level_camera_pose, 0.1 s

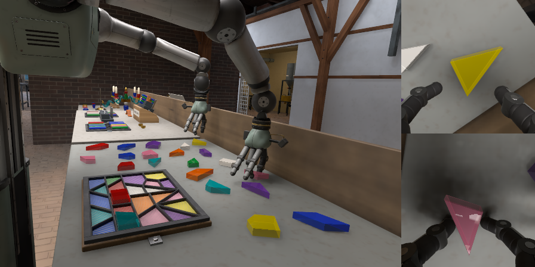R 198 278 813, -3 100 -3, -66 -4 -75, 30, tips 0 -25 145, 23 102 130, 0 23 147, -23 102 130. L 4 227 1244, -1 100 -4, 41 4 91, 64, tips 0 42 145, 23 -103 129, 0 -39 147, -23 -103 129. Base. Camera 298, 1 19 98, 100 -5 0
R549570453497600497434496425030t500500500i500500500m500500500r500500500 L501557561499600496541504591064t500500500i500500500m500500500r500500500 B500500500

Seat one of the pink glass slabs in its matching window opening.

R549570453497600497434496425020t500506500i500500499m500495500r500500499 Lm500499500
